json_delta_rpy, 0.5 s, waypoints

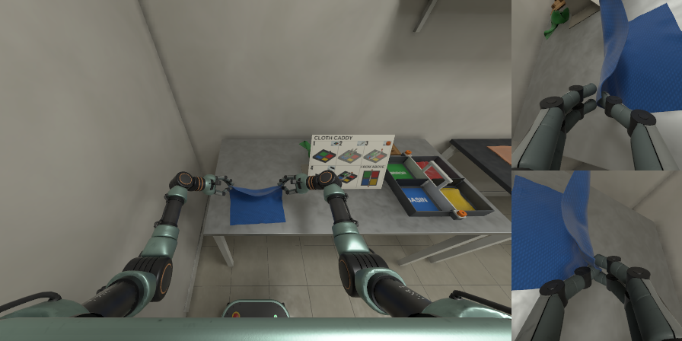R 626 -128 924, 39 67 -63, 84 1 54, 0, tips 0 -4 145, 12 4 148, -12 2 146. L 621 128 925, 40 -67 -63, -84 0 -54, 0, tips 0 9 147, 12 -8 149, -12 -7 148. Base. Head 0 49. Camera 134 0 1595, 66 0 -75, 0 -100 0

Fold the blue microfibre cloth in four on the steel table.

{"right": {"position": {"x": -34.3, "y": -5.4, "z": -32.7}, "rotation": {"roll": 0.3, "pitch": -9.3, "yaw": -0.4}, "thumb": {"thumb_x": 0.0, "thumb_y": 16.6, "thumb_z": -8.6}, "index": {"index_x": 0.0, "index_y": -14.9, "index_z": -7.2}, "middle": {"middle_x": 0.0, "middle_y": -12.4, "middle_z": -5.7}}, "left": {"position": {"x": -47.9, "y": -4.3, "z": -33.8}, "rotation": {"roll": 0.0, "pitch": -9.1, "yaw": 0.3}, "thumb": {"thumb_x": 0.0, "thumb_y": -21.4, "thumb_z": -10.8}, "index": {"index_x": 0.0, "index_y": 17.8, "index_z": -8.3}, "middle": {"middle_x": 0.0, "middle_y": 15.4, "middle_z": -7.4}}, "base": {"forward": 0.1, "left": 0.0, "turn_left": 0.0}}
